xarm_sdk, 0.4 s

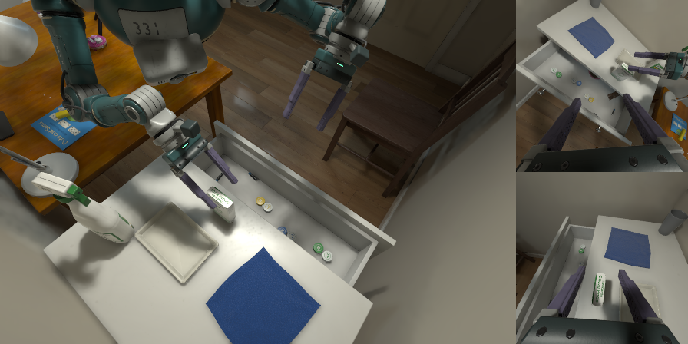R 398 102 155, 48 55 -68, 75 -67 0, 63. L 276 298 234, 42 -43 -80, -11 -90 42, 80. Camera 661 144 668, -51 7 -86, 10 99 2
right.set_servo_cartesian([398.0, 102.5, 154.8, -179.8, -46.8, 48.2])
right.set_gripper_position(669)
left.set_servo_cartesian([276.5, 298.3, 233.8, 152.3, -25.3, 5.6])
left.set_gripper_position(850)

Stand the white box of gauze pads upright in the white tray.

right.set_servo_cartesian([398.0, 102.5, 137.8, -179.8, -46.8, 48.2])
left.set_servo_cartesian([276.5, 298.4, 216.6, 152.3, -25.3, 5.6])
